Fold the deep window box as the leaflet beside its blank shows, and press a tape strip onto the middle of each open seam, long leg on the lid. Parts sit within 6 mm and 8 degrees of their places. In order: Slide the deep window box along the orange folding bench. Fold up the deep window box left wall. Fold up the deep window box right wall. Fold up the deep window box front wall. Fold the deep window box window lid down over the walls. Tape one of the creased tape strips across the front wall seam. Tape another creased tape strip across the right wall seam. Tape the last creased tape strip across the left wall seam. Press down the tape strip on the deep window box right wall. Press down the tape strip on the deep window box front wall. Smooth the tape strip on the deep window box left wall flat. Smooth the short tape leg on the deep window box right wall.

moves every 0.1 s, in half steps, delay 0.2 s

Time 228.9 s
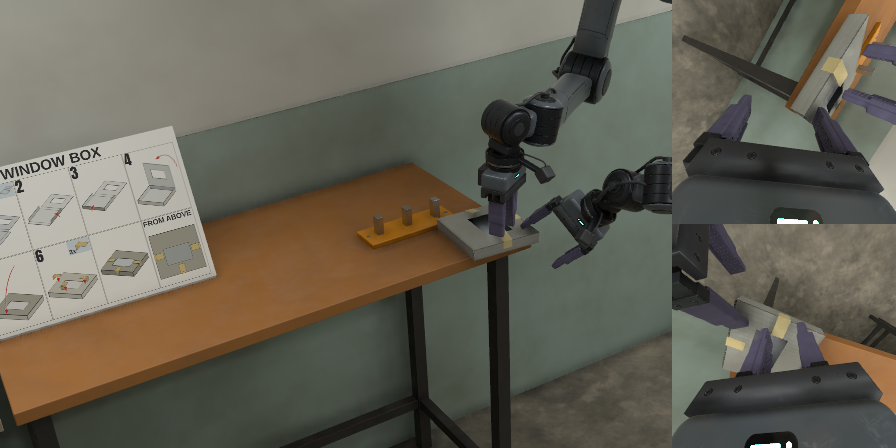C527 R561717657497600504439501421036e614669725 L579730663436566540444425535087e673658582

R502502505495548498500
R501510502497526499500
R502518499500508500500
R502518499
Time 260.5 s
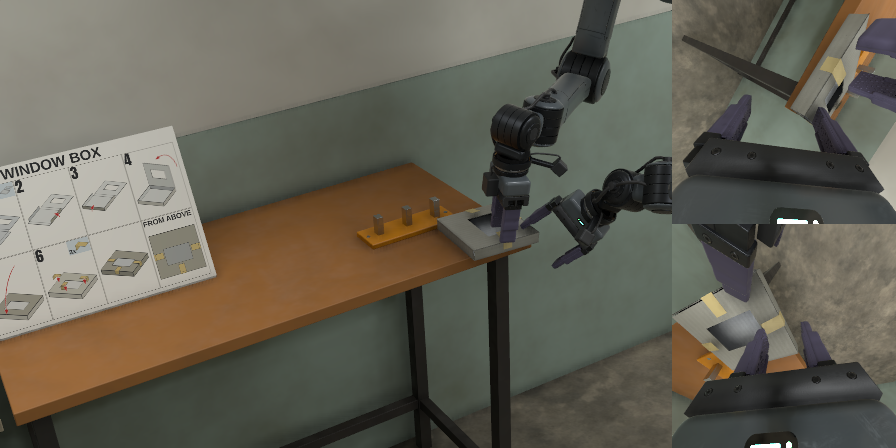C527 R560717653487599506525509404046e614669726 L580730663436566540444425535087e673658582

R504516494500492500500
R504516498
R501512502
R501510502
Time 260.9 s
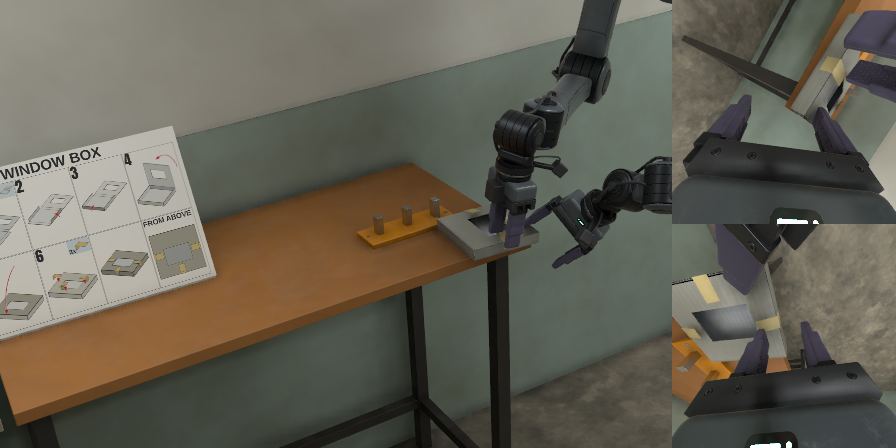C527 R561719651486599506537511408046e614669726 L580730663436566540444425535087e673658582

R501508502
hold
R500504500
hold
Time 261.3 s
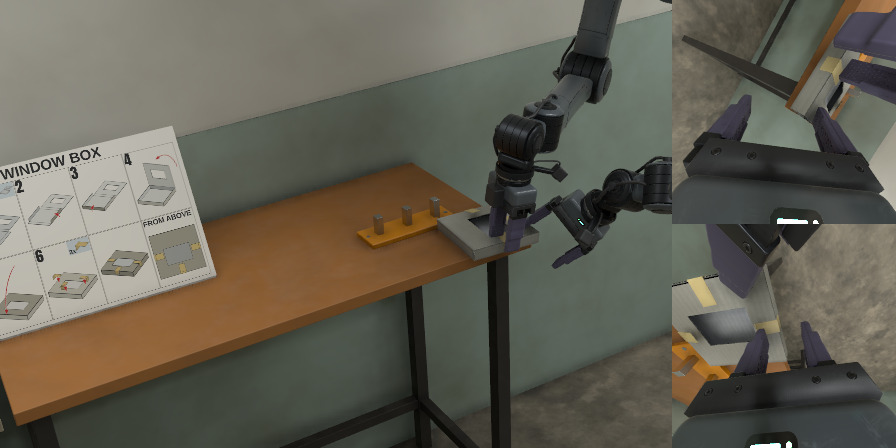C527 R560721652486599506537511408046e614669726 L580730663436566540444425535087e673658582

hold
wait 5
R501498502500500500479
R501494502
R501496502505500502500
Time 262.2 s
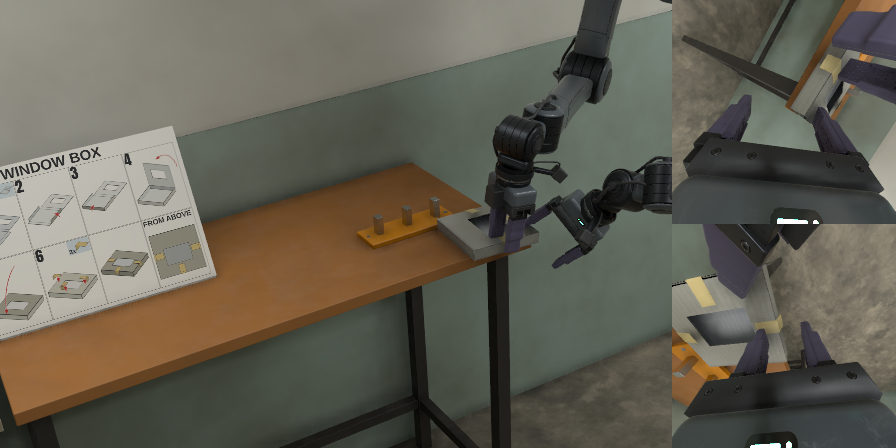C527 R560722652486599506537511408046e614669726 L580730663436566540444425535087e673658582

R499500503513500505500
R498500505518500507500
R497500508521500508500
R499502507518500507500
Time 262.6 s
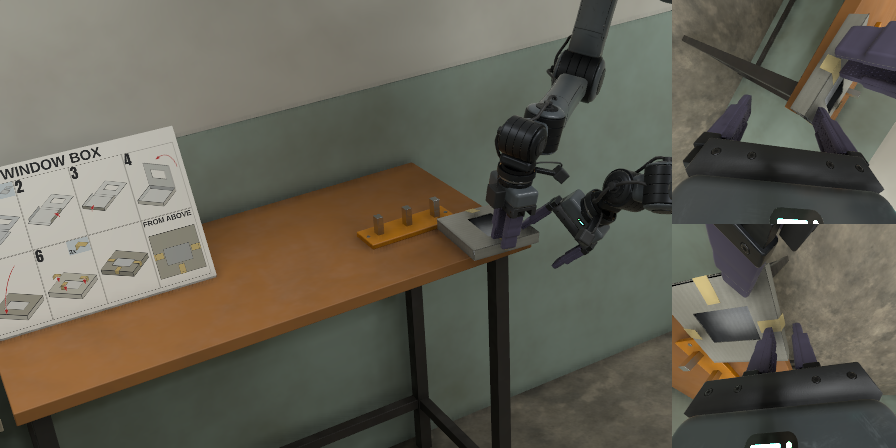C527 R560721653483597514536520409025e609668726 L580730663436566540444425535087e673658582

R499502507513500505500
R500500504508500503500
hold
hold
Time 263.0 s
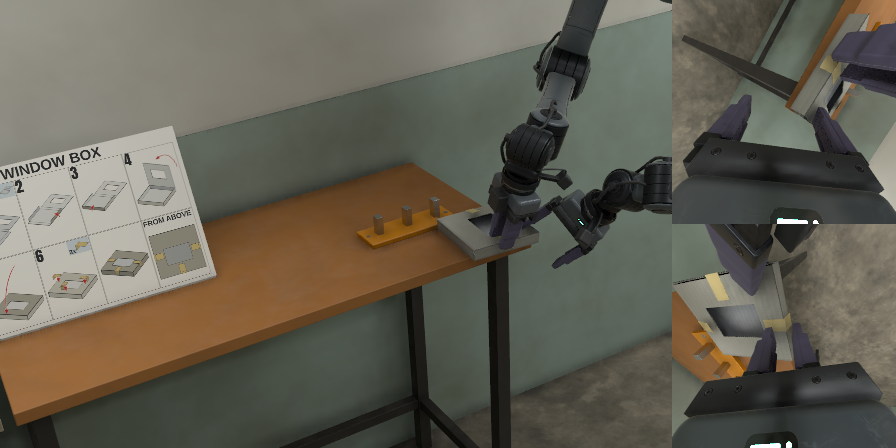C527 R559721654479595524535531411025e603666725 L580730663436566540444425535087e673658582

hold
R501502502
R500504504
R498504505
hold
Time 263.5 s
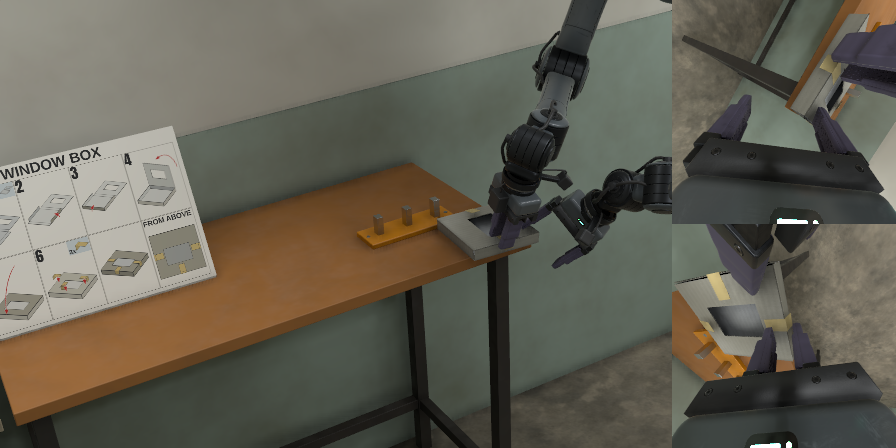C527 R559721654479594525535531412025e603666725 L580730663436566540444425535087e673658582

R501500502
R501500502
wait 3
R501502502
hold
R499500503
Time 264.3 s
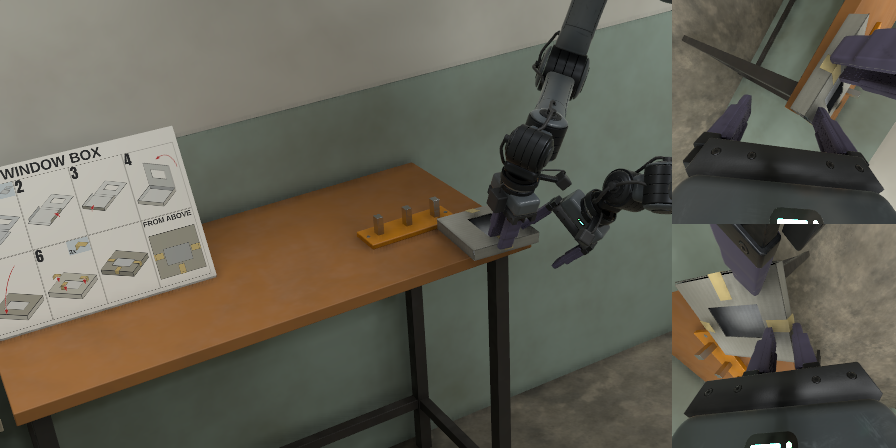C527 R559722655479594525535531412025e603666726 L580730663436566540444425535087e673658582

hold
R501500502
hold
hold
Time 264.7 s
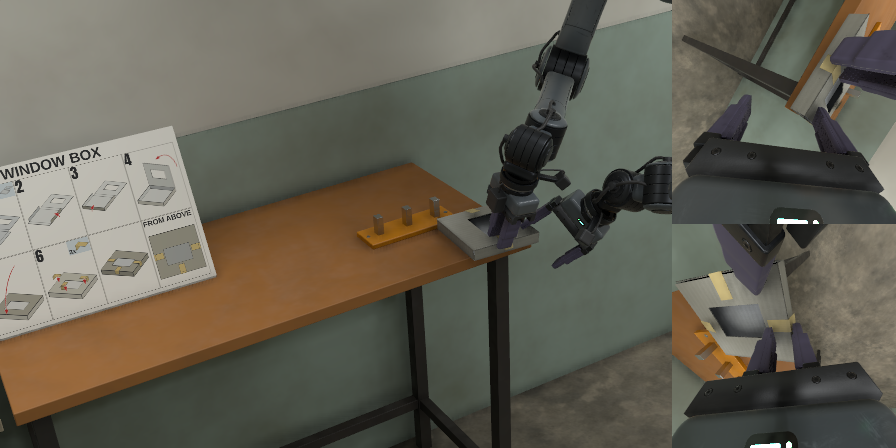C527 R559722655479594525535531412025e603666726 L580730663436566540444425535087e673658582

hold
hold
hold
hold
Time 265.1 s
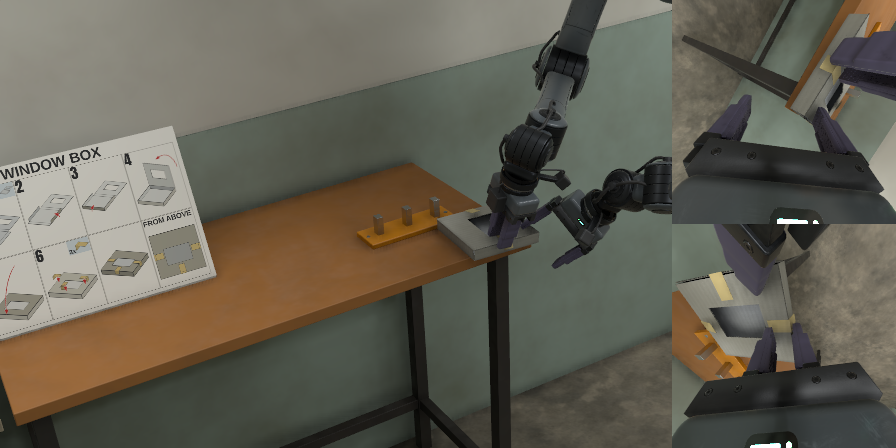C527 R559722655479594525535531412025e603666726 L580730663436566540444425535087e673658582

R501502502
hold
hold
hold
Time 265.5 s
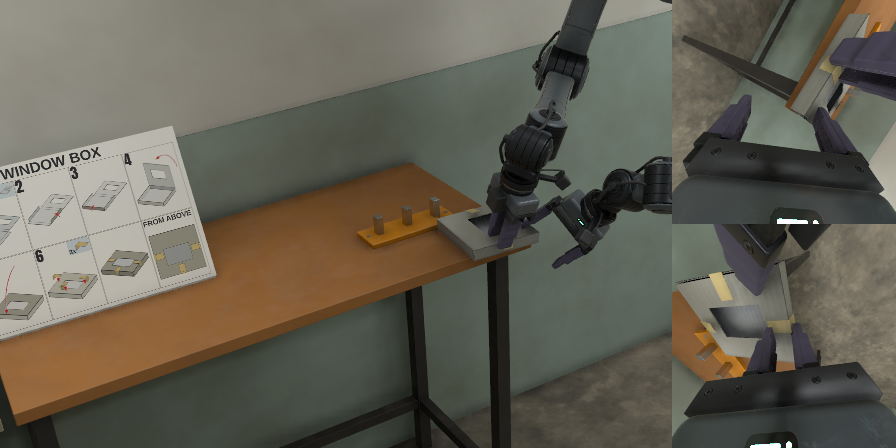C527 R559722656479594525535531412025e603666726 L580730663436566540444425535087e673658582

hold
hold
hold
hold
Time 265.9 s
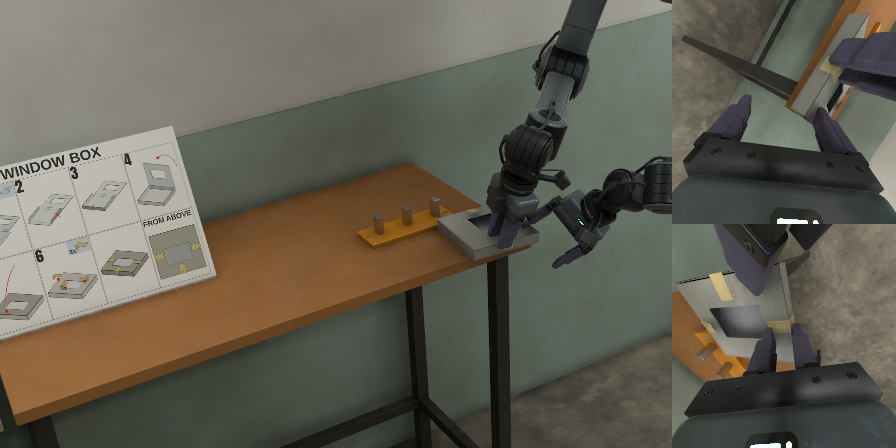C527 R559722656479594525535531412025e603666726 L580730663436566540444425535087e673658582

hold
hold
hold
hold
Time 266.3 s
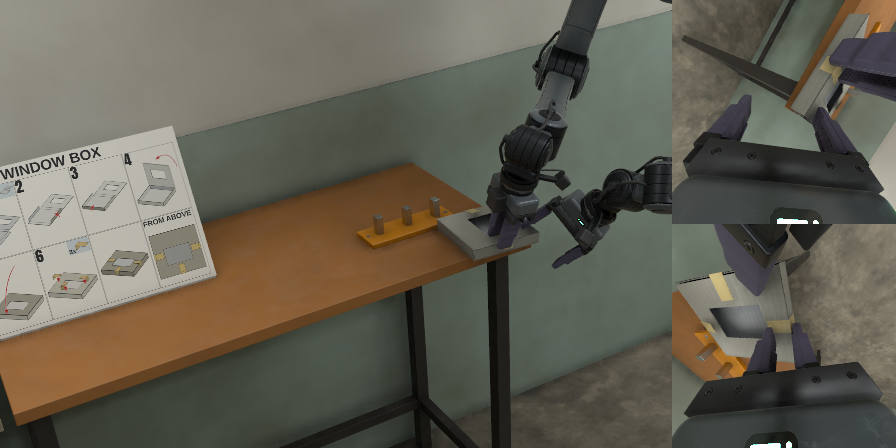C527 R559722656479594525535531412025e603666726 L580730663436566540444425535087e673658582

hold
hold
hold
hold
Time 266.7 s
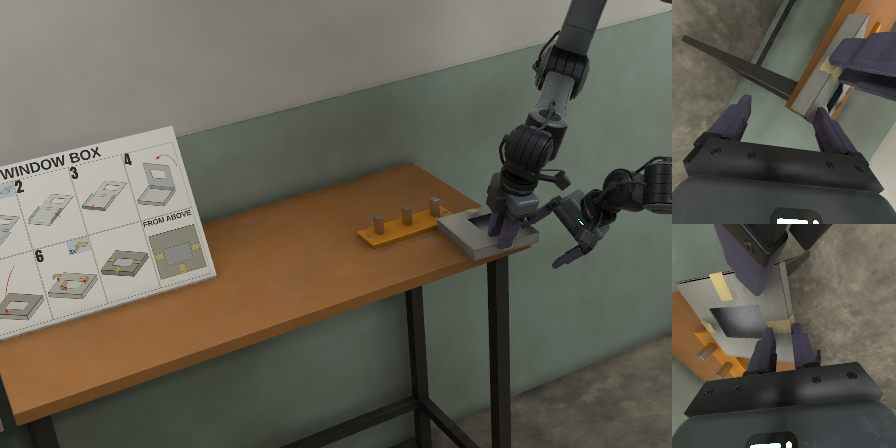C527 R559722656479594525535531412025e603666726 L580730663436566540444425535087e673658582

hold
hold
hold
hold
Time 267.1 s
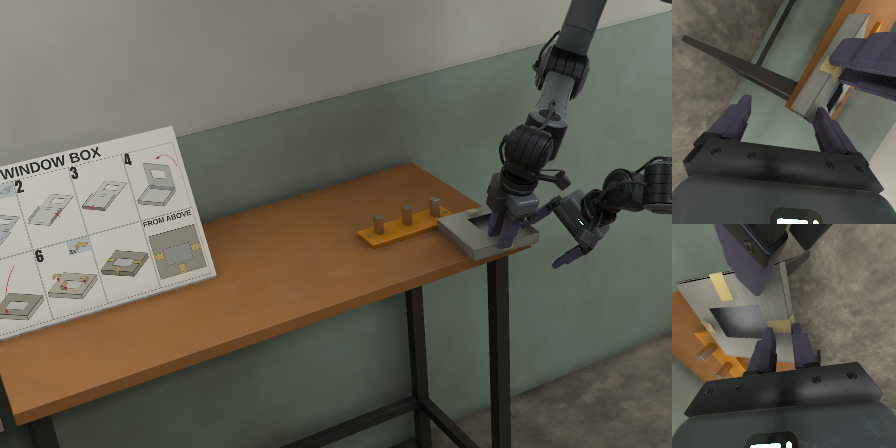C527 R559722656479594525535531412025e603666726 L580730663436566540444425535087e673658582

hold
hold
hold
hold
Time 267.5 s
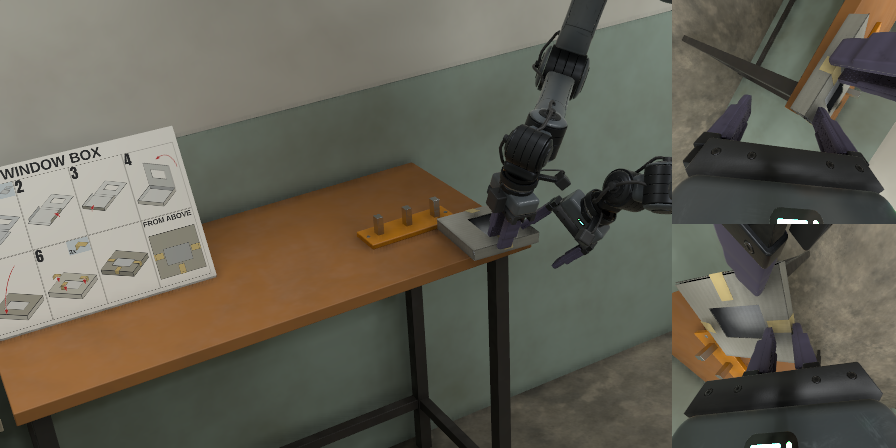C527 R559722656479594525535531412025e603666726 L580730663436566540444425535087e673658582

hold
hold
hold
hold
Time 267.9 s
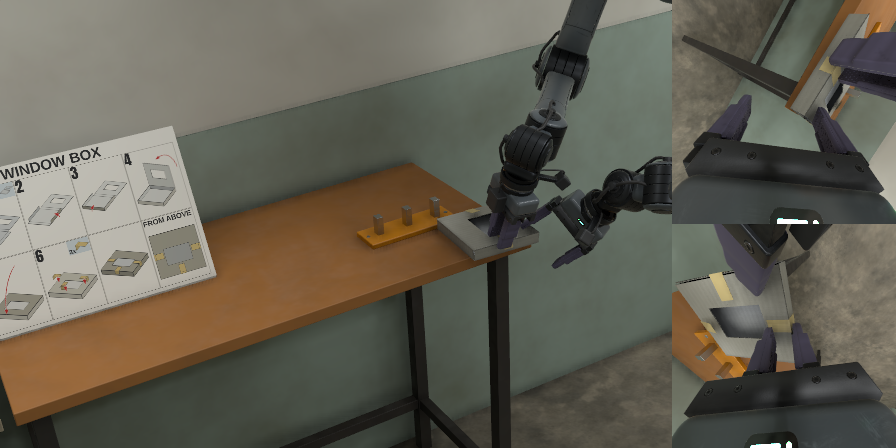C527 R559722656479594525535531412025e603666726 L580730663436566540444425535087e673658582

hold
hold
hold
hold
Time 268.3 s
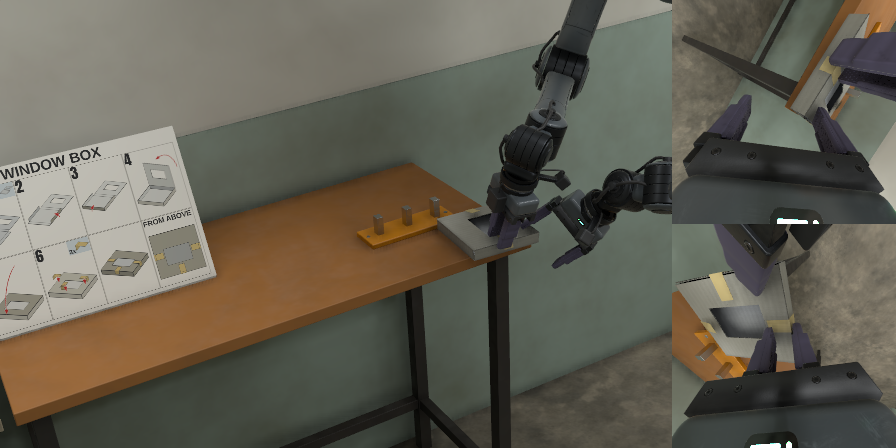C527 R559722656479594525535531412025e603666726 L580730663436566540444425535087e673658582

hold
hold
hold
hold
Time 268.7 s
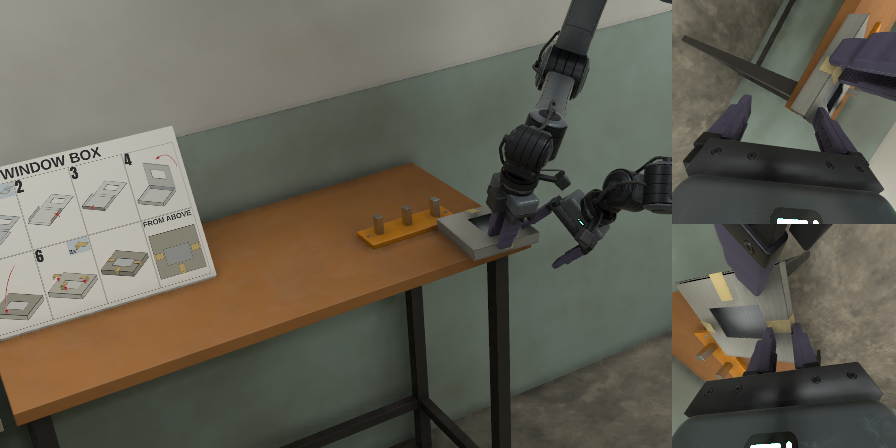C527 R559722656479594525535531412025e603666726 L580730663436566540444425535087e673658582

hold
hold
hold
hold
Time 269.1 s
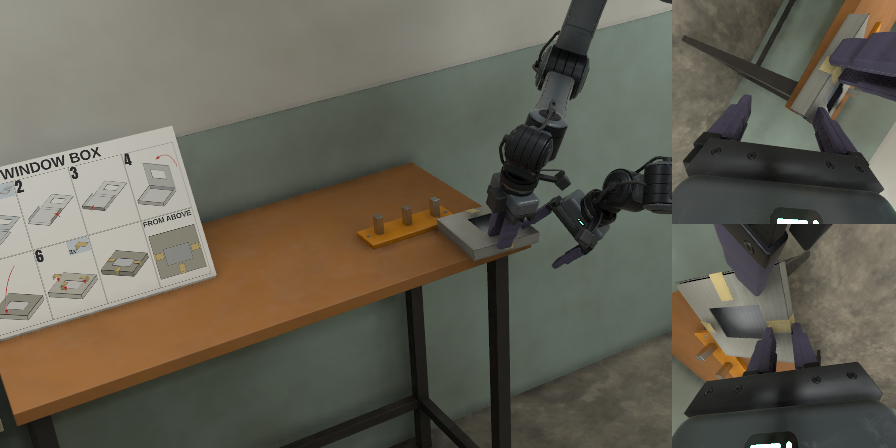C527 R559722656479594525535531412025e603666726 L580730663436566540444425535087e673658582

hold
hold
hold
hold
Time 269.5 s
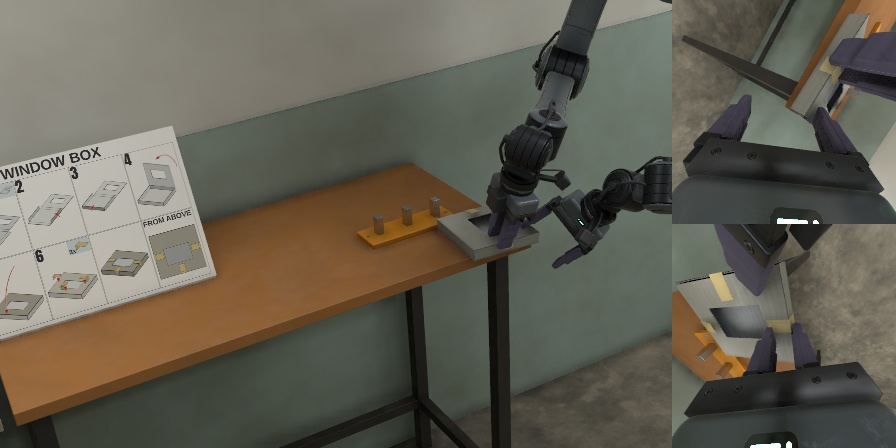C527 R559722656479594525535531412025e603666726 L580730663436566540444425535087e673658582

hold
hold
hold
hold
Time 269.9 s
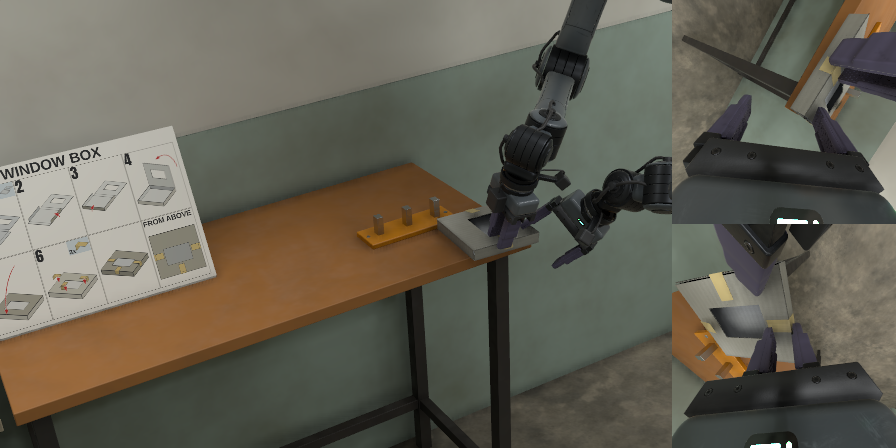C527 R559722656479594525535531412025e603666726 L580730663436566540444425535087e673658582

hold
hold
hold
hold
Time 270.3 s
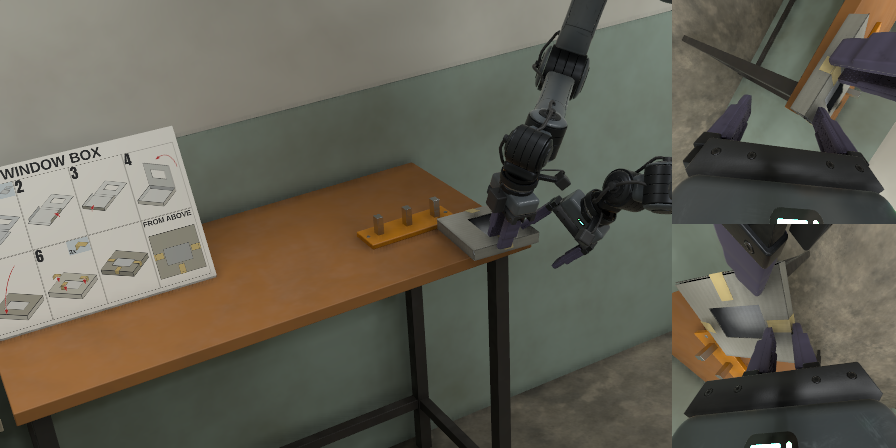C527 R559722656479594525535531412025e603666726 L580730663436566540444425535087e673658582

hold
hold
hold
hold
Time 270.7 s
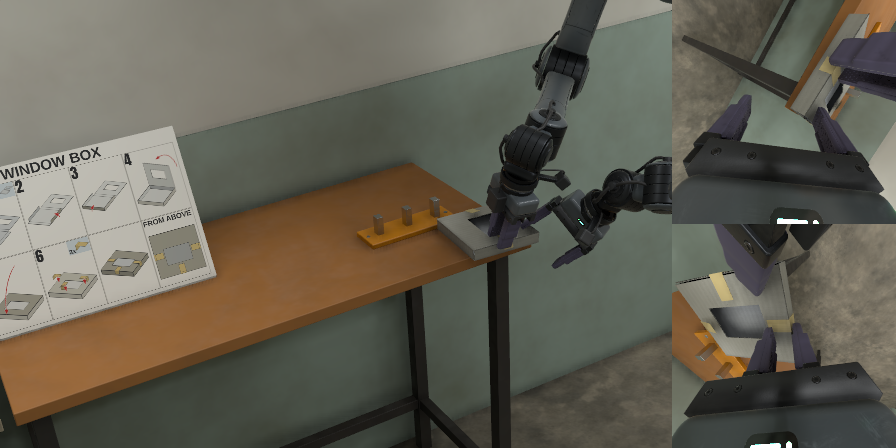C527 R559722656479594525535531412025e603666726 L580730663436566540444425535087e673658582

hold
hold
hold
hold
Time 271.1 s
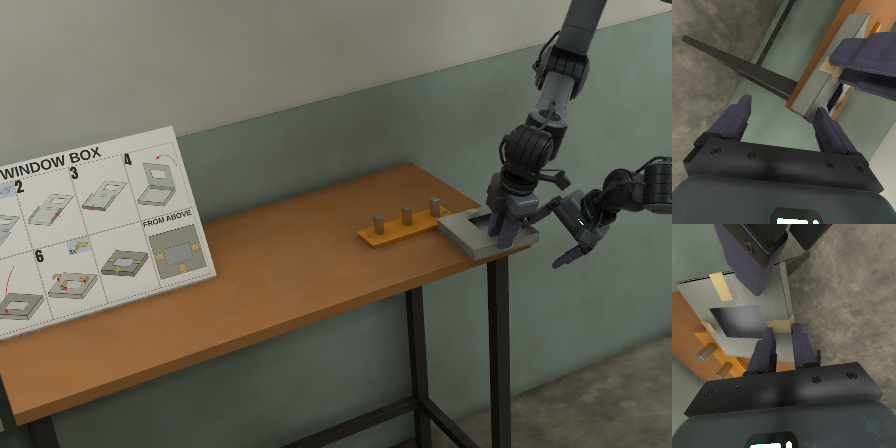C527 R559722656479594525535531412025e603666726 L580730663436566540444425535087e673658582

hold
hold
hold
hold
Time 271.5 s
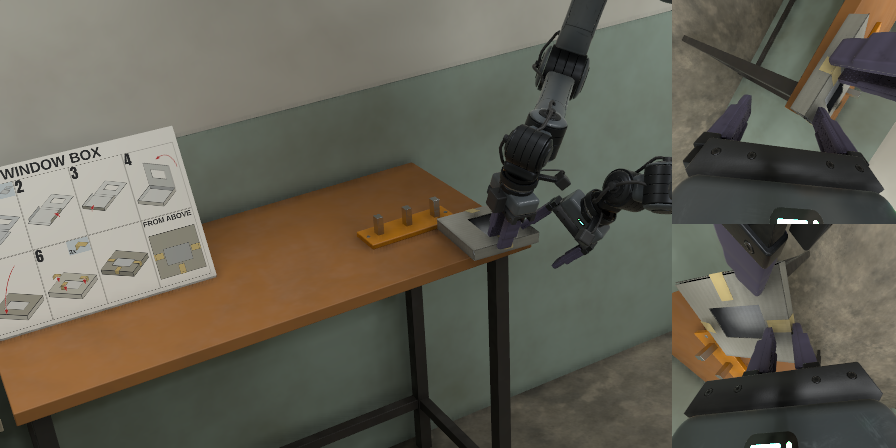C527 R559722656479594525535531412025e603666726 L580730663436566540444425535087e673658582

hold
hold
hold
hold
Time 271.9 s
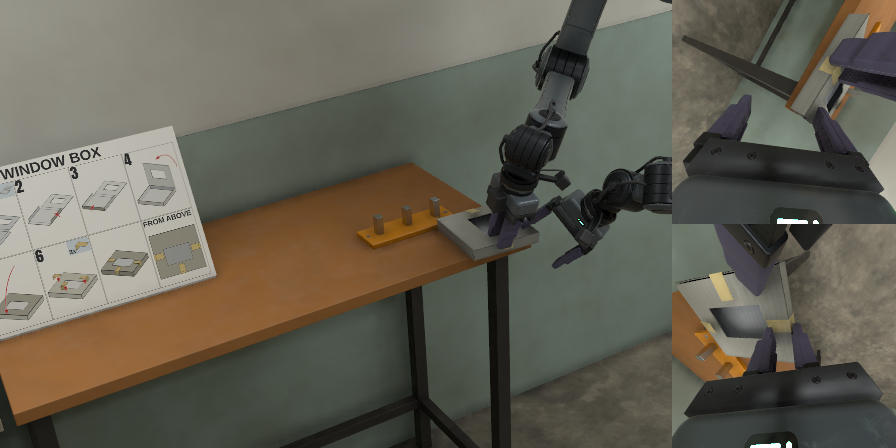C527 R559722656479594525535531412025e603666726 L580730663436566540444425535087e673658582

hold
hold
hold
hold
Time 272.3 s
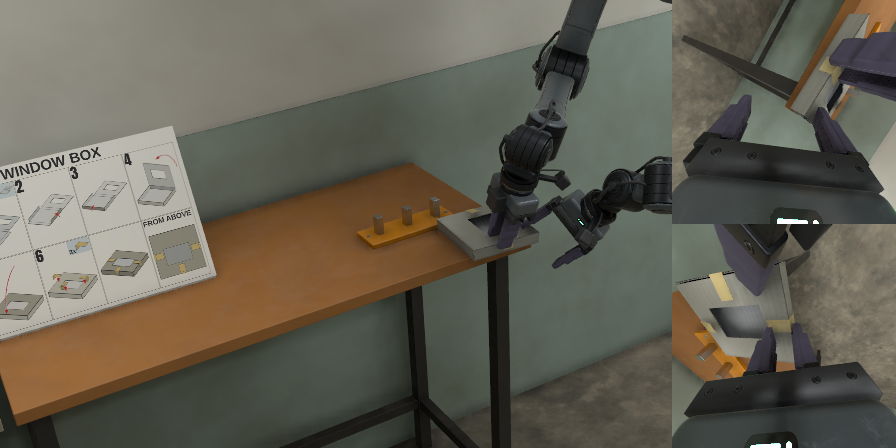C527 R559722656479594525535531412025e603666726 L580730663436566540444425535087e673658582

hold
hold
hold
hold
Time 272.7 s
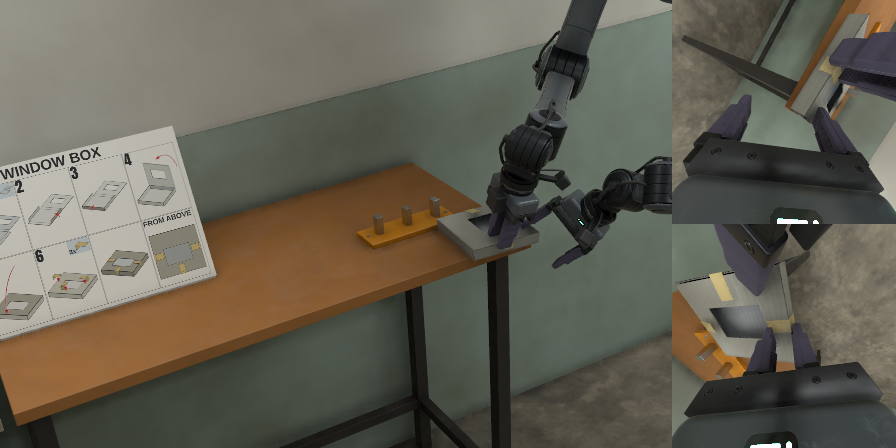C527 R559722656479594525535531412025e603666726 L580730663436566540444425535087e673658582

hold
hold
hold
hold
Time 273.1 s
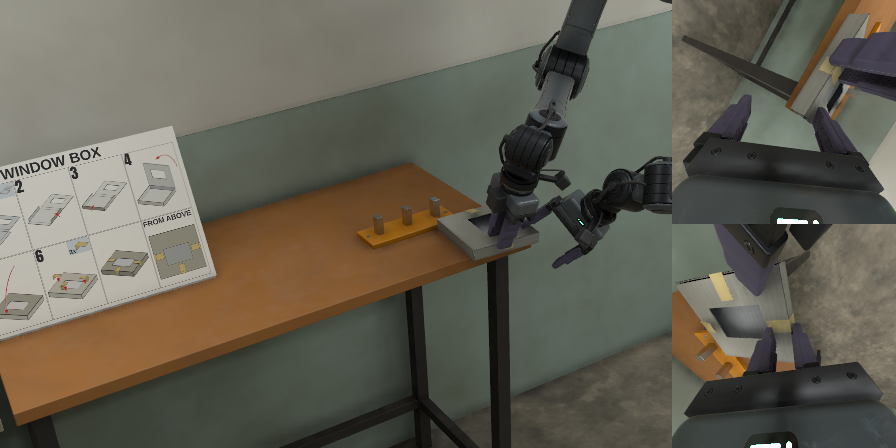C527 R559722656479594525535531412025e603666726 L580730663436566540444425535087e673658582

hold
hold
hold
hold
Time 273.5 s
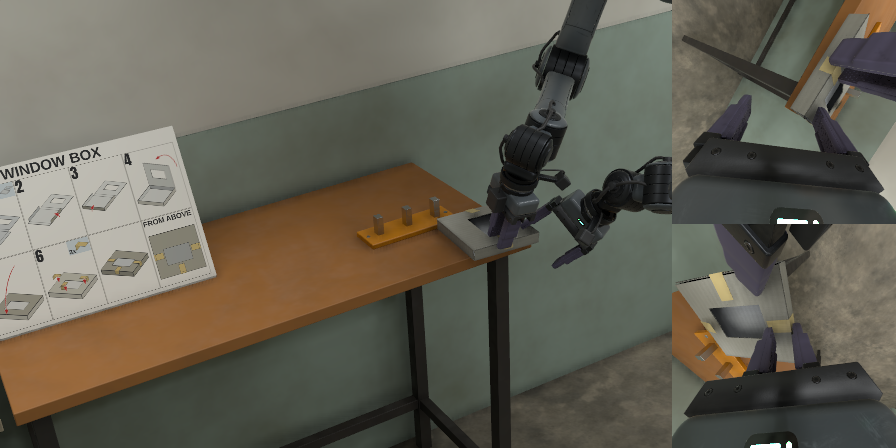C527 R559722656479594525535531412025e603666726 L580730663436566540444425535087e673658582

hold
hold
hold
hold
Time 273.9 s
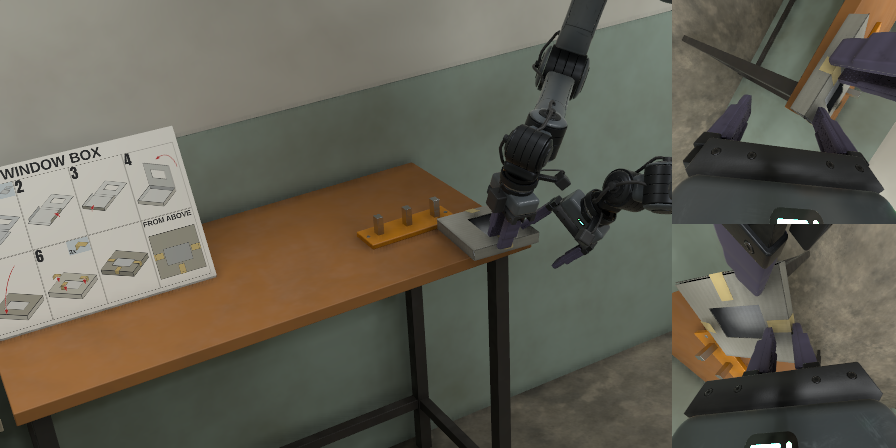C527 R559722656479594525535531412025e603666726 L580730663436566540444425535087e673658582

hold
hold
hold
hold
